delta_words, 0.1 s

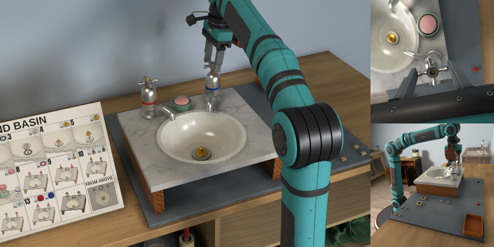R 63 660 1241, -15 99 -6, -36 0 93, 61. Camera 924, -2 58 81, 100 3 0

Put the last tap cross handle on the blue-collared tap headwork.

R left 1 down 6 close 11
